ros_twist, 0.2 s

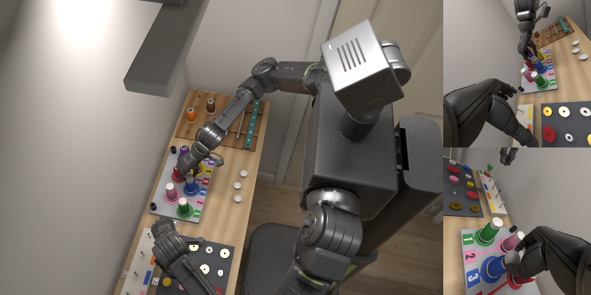R 473 -60 114, 0 0 -100, 80 60 0, 12, tips 13 22 105, 13 56 105, 6 38 52, -9 35 47, -18 35 43. L 452 189 196, 0 0 -100, -57 82 0, 81, tips 13 10 103, 18 -89 104, 3 -89 105, -11 -90 102, -24 -88 86. Base. Camera 236 504 1201, 12 -54 -83, -98 -21 0

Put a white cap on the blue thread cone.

right_twist: {linear: {x: 0.001, y: 0.001, z: -0.034}, angular: {x: 0.00, y: 0.00, z: 0.00}}
right_gripper: {position: 0.000}
right_thumb: {thumb_x: -0.008, thumb_y: -0.053, thumb_z: 0.010}
right_index: {index_x: -0.007, index_y: 0.052, index_z: 0.012}
right_middle: {middle_x: 0.000, middle_y: 0.000, middle_z: 0.000}
right_ring: {ring_x: 0.000, ring_y: 0.000, ring_z: 0.000}
right_little: {little_x: 0.000, little_y: 0.000, little_z: 0.000}
left_twist: {linear: {x: 0.000, y: 0.000, z: 0.000}, angular: {x: 0.00, y: 0.00, z: 0.00}}
left_gripper: {position: 0.081}
left_thumb: {thumb_x: 0.000, thumb_y: 0.000, thumb_z: 0.000}
left_index: {index_x: 0.000, index_y: 0.000, index_z: 0.000}
left_middle: {middle_x: 0.000, middle_y: 0.000, middle_z: 0.000}
left_ring: {ring_x: 0.000, ring_y: 0.000, ring_z: 0.000}
left_little: {little_x: 0.000, little_y: 0.000, little_z: 0.000}
cmd_vel: {linear: {x: 0.000, y: 0.000}, angular: {z: 0.00}}
